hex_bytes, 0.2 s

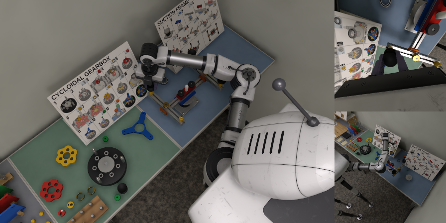R -59 1033 648, -1 100 1, 97 1 -25, 31. Base. Camera 1227, 1 89 45, 100 -1 0

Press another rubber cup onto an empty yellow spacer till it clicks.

7FB8007FF7FB7FF7FED23800800800
